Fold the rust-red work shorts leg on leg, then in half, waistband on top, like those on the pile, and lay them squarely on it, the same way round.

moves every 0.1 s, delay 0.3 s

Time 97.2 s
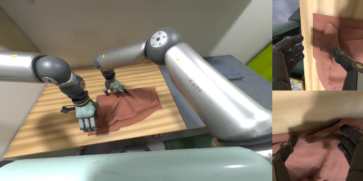C552 R460636349501600500599500511088t500446645i523552646m500551646r477552646e520532315 L445616293503598480489520597059t500539645i523462647m500462646r477463647e377520286 E497552

R503484498t500507500i500489500m500489500r500489500
R504486498500500501500t500506500i500495500m500495500r500495500
R504487498500502501500t500506500i500495500m500496500r500496500
R507488497500507500500t500504500
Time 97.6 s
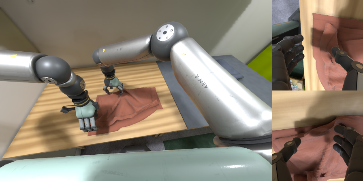C552 R460629349499600500599501511066t500455645i523539646m500539646r477539646e523528315 L445616293503598480489520597059t500539645i523462647m500462646r477463647e377519286 E497552

R510488497500513500500t500505500m500498500r500498500
R515489496500516500500t500504499i500498500m500498500r500498500
R520489496500517500500t500514498i500493499m500493499r500493499
R524490494500517500500t500502500i500500501m500499500r500499500
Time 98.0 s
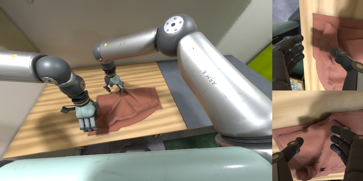C552 R463624348499600500600501501057t500461645i523535646m500535647r477535646e527524316 L445616293503598480489520597059t500539645i523462647m500462646r477463647e377519286 E497552

R528490493500517500500m500501500r500501500
R531490493500517500500i500503501e531491504 L501499499
R534491493499518500500e533491503
R535493492499518500500
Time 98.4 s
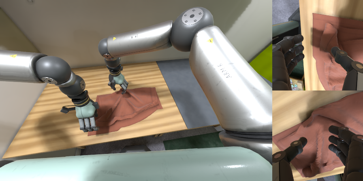C552 R472620346499600501597501476049t500466645i523533647m500533646r477533646e539522318 L445616292503598480489520597059t500539645i523462647m500462646r477463647e377519286 E497552

R534495492500518500500
R532496492500518500500
R532497492499518500500
R530498492499517500500
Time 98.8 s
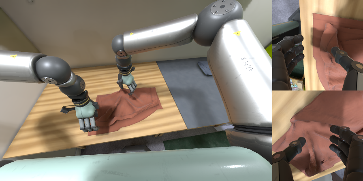C552 R487617343498600501587502451052t500465645i523534647m500534646r477534646e554519319 L445616293503598480489520597059t500539645i523462647m500462646r477463647e377519286 E497552

R528499492500517500500
R527500492500517500500
R528500492499517500500
R527500492499516500500
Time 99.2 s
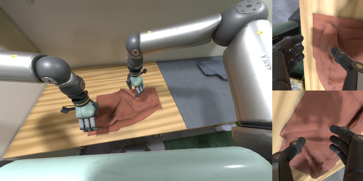C552 R498616341498600501573502432052t500464645i523534647m500534646r477534646e565519319 L445616293503598480489520597059t500539645i523462647m500462646r477463647e377519286 E497552

R526501492500516499500e522500495
R526501492500515499500e520495493
R525501491500515500500e521497492
R524501491500515500500e522501493
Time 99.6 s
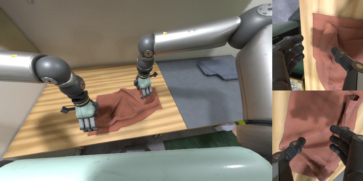C552 R509616338499600501554502416052t500464645i523534647m500534646r477534646e577521317 L445616293503598480489520597059t500539645i523462647m500462646r477463647e376519286 E497552

R523502492499514500500
R523502493499513500500
R522503493500512500500
R521502492500512500500
